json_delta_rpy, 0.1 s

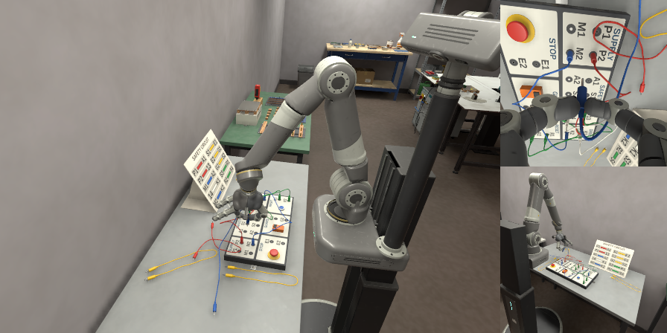R 417 -37 1045, 3 -26 -96, 100 0 3, 4, tips 0 -16 159, 30 126 156, 0 11 161, -30 126 155. Base. Camera 303 886 1844, 10 -85 -51, -99 -13 2

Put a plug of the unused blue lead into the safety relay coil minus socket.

{"arm": {"position": {"x": -2.8, "y": -10.1, "z": -2.8}, "rotation": {"roll": -2.1, "pitch": 0.6, "yaw": -3.4}, "grip": 0.00}}
